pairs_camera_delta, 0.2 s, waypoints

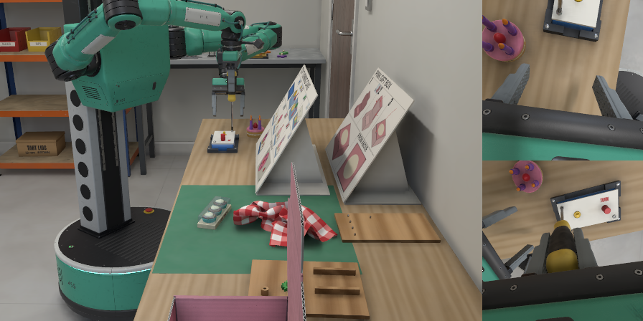R -29 -241 1872, 1 94 33, -9 33 -94, 29. L -45 -168 2007, -1 98 -18, -100 0 3, 85. Base. Camera 582, -1 -94 -34

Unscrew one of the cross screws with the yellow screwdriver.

R: position x=+0 y=+2 z=+2 rotation rx=-0.4 ry=-25.2 rz=-8.7 grip=-28 | L: position x=+0 y=+0 z=+0 | base forward=+0 left=+0 turn_left=+0.0
